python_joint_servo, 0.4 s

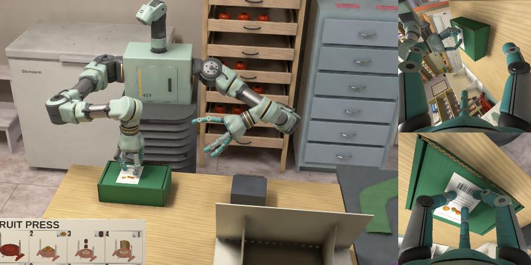R joints 88 19 -77 97 -135 128 124, 486 -49 890, 0 0 -100, 4 100 0, 35, tips 0 -26 147, 23 13 147, -22 13 146. L joints 44 58 -18 112 -91 88 134, 454 208 990, 19 -86 -46, -35 38 -86, 142, tips 0 82 147, 71 -41 146, -71 -41 147. Torso joints 248. Base. Camera 1977 223 1938, -86 -2 -51, -4 100 2
right.servo_j([1.544, 0.337, -1.352, 1.690, -2.365, 2.227, 2.164])
right.gripper.move(0.035)
right.move_thumb(0.000, -0.026, 0.147)
right.move_index(0.023, 0.013, 0.147)
right.move_middle(-0.022, 0.013, 0.146)
left.servo_j([0.765, 1.008, -0.317, 1.959, -1.586, 1.544, 2.343])
left.gripper.move(0.142)
left.move_thumb(0.000, 0.082, 0.147)
left.move_index(0.071, -0.041, 0.146)
left.move_middle(-0.071, -0.041, 0.147)
torso.move(0.248)
base.move(0.000, 0.000, 0.000)

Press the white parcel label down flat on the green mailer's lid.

right.servo_j([1.636, 0.381, -1.336, 1.705, -2.297, 2.293, 2.118])
right.gripper.move(0.053)
right.move_thumb(0.000, -0.038, 0.147)
right.move_index(0.033, 0.019, 0.147)
right.move_middle(-0.034, 0.019, 0.147)
left.servo_j([0.762, 1.010, -0.314, 1.964, -1.585, 1.542, 2.345])
left.move_thumb(0.000, 0.082, 0.146)
